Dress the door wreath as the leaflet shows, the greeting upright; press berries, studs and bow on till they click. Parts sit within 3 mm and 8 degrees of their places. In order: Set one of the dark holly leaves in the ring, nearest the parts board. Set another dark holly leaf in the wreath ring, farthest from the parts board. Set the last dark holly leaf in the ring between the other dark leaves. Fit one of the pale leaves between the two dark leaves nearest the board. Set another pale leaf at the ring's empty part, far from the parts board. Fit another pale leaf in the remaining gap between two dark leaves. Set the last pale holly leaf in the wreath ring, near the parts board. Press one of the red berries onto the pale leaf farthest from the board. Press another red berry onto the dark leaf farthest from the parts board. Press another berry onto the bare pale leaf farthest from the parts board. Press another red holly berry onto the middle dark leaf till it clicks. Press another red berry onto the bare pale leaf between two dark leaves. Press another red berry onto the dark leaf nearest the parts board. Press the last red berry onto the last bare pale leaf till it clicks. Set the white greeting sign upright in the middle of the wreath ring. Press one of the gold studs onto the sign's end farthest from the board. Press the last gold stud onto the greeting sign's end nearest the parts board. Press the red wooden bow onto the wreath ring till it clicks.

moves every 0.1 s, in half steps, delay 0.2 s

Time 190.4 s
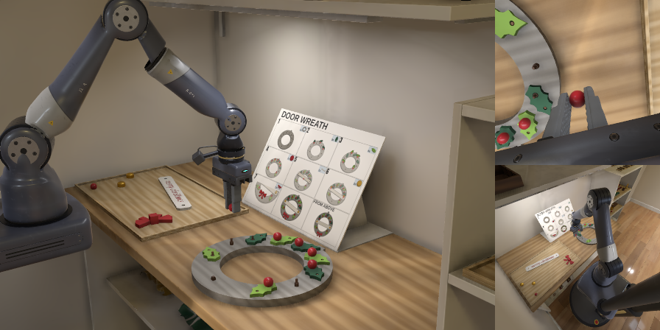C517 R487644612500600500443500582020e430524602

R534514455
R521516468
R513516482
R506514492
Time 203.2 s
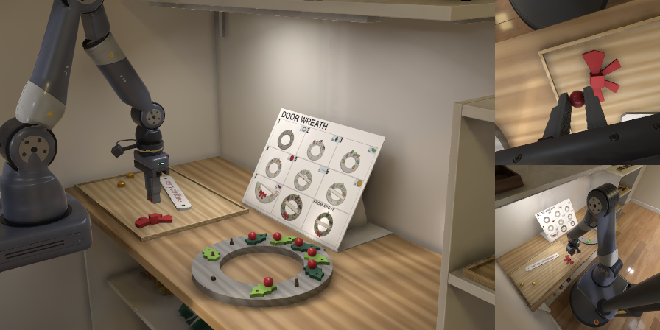C517 R435644629499600501442499582019e403510612

R583500393
R581502394
R580502396
R574504401
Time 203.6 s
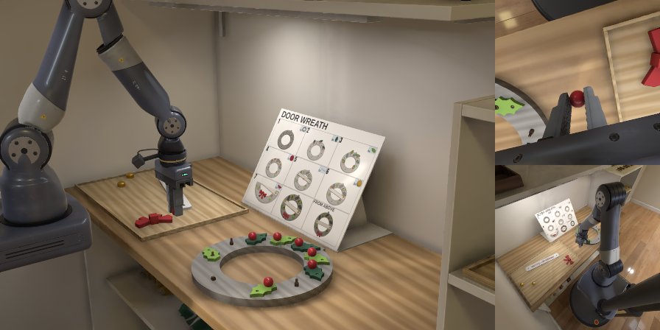C517 R454644604500600501442499582019e414512597

R567506411
R558510425
R547512439499500499490
R534516455
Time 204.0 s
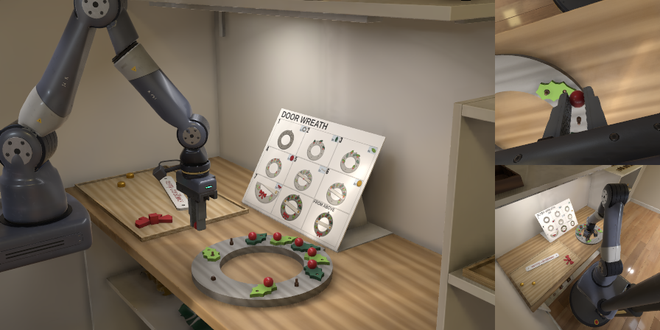C517 R467645587500600500442499582019e420515589

R523518469
R514516483
R509514492
R503510497
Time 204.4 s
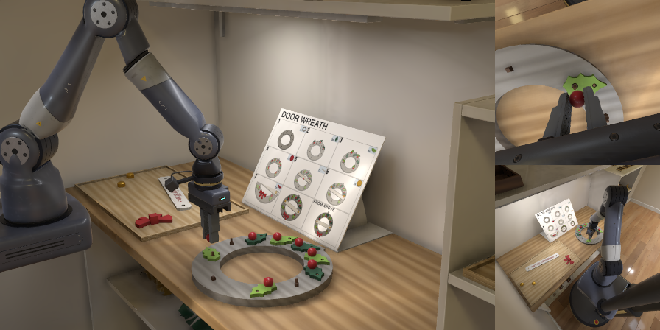C517 R474648578500600500442500582019e426520584

R499506499
R497502500
hold
hold
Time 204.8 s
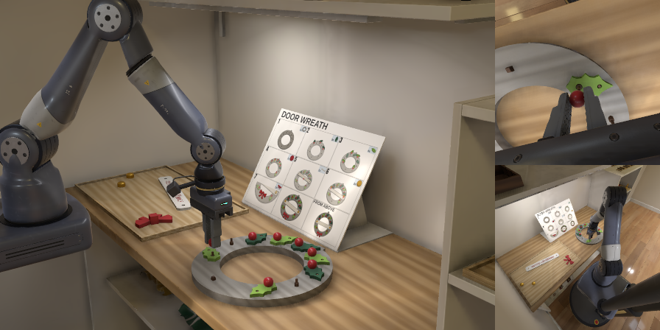C517 R474650577500600500442500582019e429522583

R500500500
hold
R499504501
R497508503
R497508503
R497508500
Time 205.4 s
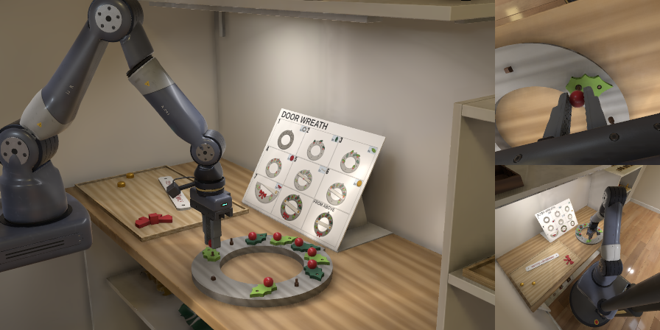C517 R474651578500600500442500582019e429523583

R499508499
R499508499
R500508500
R499508501
